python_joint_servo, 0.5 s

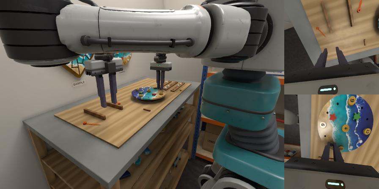R joints 87 36 -92 96 -92 87 -39, 481 -158 60, 0 0 -100, 99 15 0, 14. L joints 92 62 -87 112 93 -94 -130, 419 285 121, 0 0 -100, -2 -100 0, 37. Torso joints 374. Base. Camera -15 566 334, 63 -69 -35, -75 -67 -2
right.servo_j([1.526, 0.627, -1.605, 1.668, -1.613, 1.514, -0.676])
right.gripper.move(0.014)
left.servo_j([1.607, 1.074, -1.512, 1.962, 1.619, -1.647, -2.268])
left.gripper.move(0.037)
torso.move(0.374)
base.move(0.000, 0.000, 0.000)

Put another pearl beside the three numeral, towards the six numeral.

right.servo_j([1.521, 0.627, -1.607, 1.666, -1.618, 1.510, -0.676])
right.gripper.move(0.024)
